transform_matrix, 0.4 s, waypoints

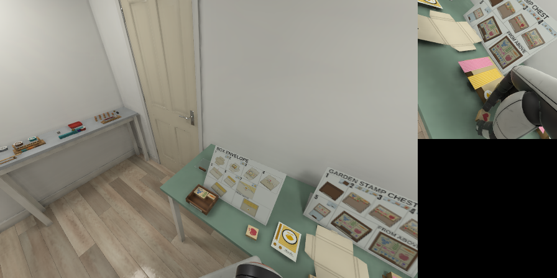R -234 -610 51, 0 0 -100, 92 -39 0, 9, tips 21 44 176, 22 87 178, 9 62 95, -14 58 84, -31 58 76. Base. Camera 21 128 845, 79 -24 -57, -29 -96 0
matrix: 0.392 0.920 0.004 -0.234 0.920 -0.392 -0.002 -0.610 0.000 0.004 -1.000 0.051; gripper: 0.009; thumb: 0.021 0.044 0.176; index: 0.022 0.087 0.178; middle: 0.009 0.062 0.095; ring: -0.014 0.058 0.084; little: -0.031 0.058 0.076
base: 0.000 0.000 0.000

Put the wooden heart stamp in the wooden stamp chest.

matrix: 0.222 0.975 0.018 -0.132 0.974 -0.222 0.033 -0.620 0.036 0.010 -0.999 0.101; gripper: 0.000; thumb: 0.022 0.055 0.174; index: 0.023 0.077 0.175; middle: 0.009 0.064 0.090; ring: -0.014 0.059 0.080; little: -0.031 0.059 0.073
